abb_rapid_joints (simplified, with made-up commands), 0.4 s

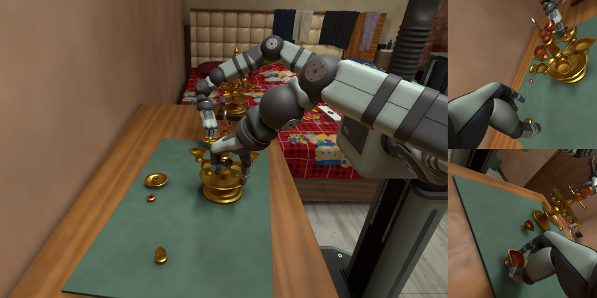R joints 118 32 21 70 2 -67 -119, 530 -260 38, -1 0 -100, -24 97 0, 17, tips 12 18 105, 12 60 106, 6 36 62, -8 33 55. L joints 140 58 63 112 60 -16 -63, 483 221 213, 0 0 -100, -83 56 0, 31, tips 12 -9 104, 12 -69 105, 5 -36 62, -8 -34 55. Torso joints 618. Base. Camera 508 693 547, -2 -87 -50, -100 1 2
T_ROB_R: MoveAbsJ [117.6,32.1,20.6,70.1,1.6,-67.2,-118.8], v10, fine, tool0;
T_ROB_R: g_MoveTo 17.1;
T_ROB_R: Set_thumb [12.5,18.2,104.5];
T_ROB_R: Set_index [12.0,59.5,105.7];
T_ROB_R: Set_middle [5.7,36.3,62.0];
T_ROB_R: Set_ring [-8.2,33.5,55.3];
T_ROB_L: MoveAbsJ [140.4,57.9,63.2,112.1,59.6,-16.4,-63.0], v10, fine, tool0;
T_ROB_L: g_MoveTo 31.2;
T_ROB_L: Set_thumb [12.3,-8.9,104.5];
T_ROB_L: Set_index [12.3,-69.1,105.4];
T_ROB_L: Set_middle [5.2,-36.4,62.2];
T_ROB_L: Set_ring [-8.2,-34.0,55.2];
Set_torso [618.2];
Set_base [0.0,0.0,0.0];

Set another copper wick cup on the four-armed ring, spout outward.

T_ROB_R: MoveAbsJ [118.3,32.1,20.5,70.3,1.7,-67.6,-118.5], v20, fine, tool0;
T_ROB_R: g_MoveTo 1.4;
T_ROB_R: Set_thumb [13.5,28.2,102.5];
T_ROB_R: Set_index [13.5,48.6,103.7];
T_ROB_R: Set_middle [5.7,36.3,58.0];
T_ROB_R: Set_ring [-8.2,33.5,52.3];
T_ROB_L: g_MoveTo 31.6;
T_ROB_L: Set_thumb [12.4,-8.9,104.5];
T_ROB_L: Set_index [12.3,-68.5,105.4];
T_ROB_L: Set_middle [5.3,-36.5,62.0];
T_ROB_L: Set_ring [-8.1,-33.9,55.0];
